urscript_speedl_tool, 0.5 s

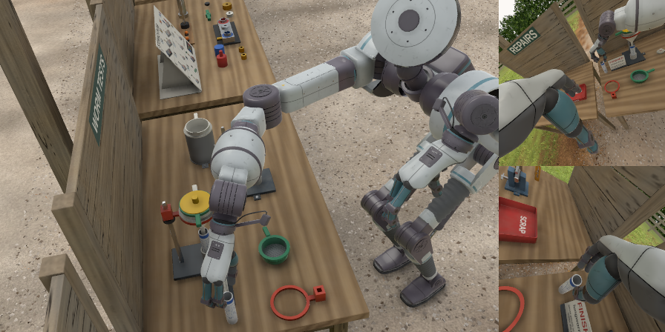R -172 1077 741, 0 100 0, -45 0 -90, 48, tips 22 24 153, 34 92 154, 9 92 154. L 292 852 789, 0 100 0, 88 0 48, 119, tips 21 14 152, 30 -130 154, 6 -130 154. Base. Camera 1219, -7 66 75, 99 10 0

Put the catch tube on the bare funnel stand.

speedl(in_tool([0.003, 0.001, 0.060, 0.00, 0.00, 0.00]), a=5) # right
rq_move(167) # right
set_thumb([0.000, 0.011, 0.000]) # right
set_index([0.000, -0.006, 0.000]) # right
set_middle([0.000, -0.004, 0.000]) # right
speedl(in_tool([0.000, 0.000, 0.000, 0.00, 0.00, 0.00]), a=5) # left
rq_move(0) # left
set_thumb([0.000, 0.000, 0.000]) # left
set_index([0.000, 0.000, 0.000]) # left
set_middle([0.000, 0.000, 0.000]) # left
set_base([0.000, 0.000, 0.000])
